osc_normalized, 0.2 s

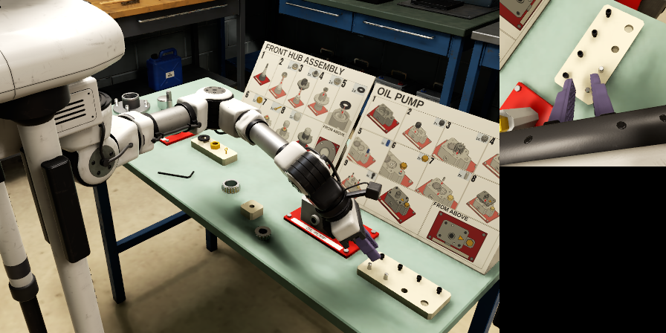R 603 -432 65, 40 -49 -78, -77 -64 1, 22. Base. Camera -131 -783 717, 62 59 -51, 69 -72 1

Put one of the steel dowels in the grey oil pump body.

[-0.002, -0.003, 0.000, -0.007, -0.009, 0.007, 0.59, 0.000, 0.000, 0.000]
